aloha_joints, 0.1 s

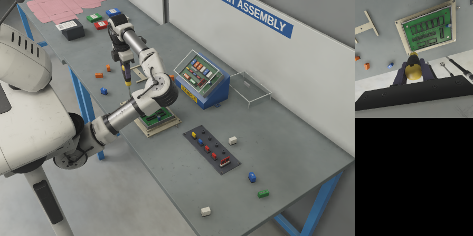R joints 19 114 -74 104 -63 99 94, 591 275 191, 1 -1 -100, -8 -100 1, 31. Torso joints 555. Base. Camera 111 -853 1044, 40 62 -68, 83 -55 -1
[0.340, 1.996, -1.286, 1.808, -1.094, 1.731, 1.647, 0.28, 0.555, 0.000, 0.000, 0.000]

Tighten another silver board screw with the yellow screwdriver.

[0.340, 2.003, -1.299, 1.799, -1.082, 1.718, 2.138, 0.20, 0.555, 0.000, 0.000, 0.000]
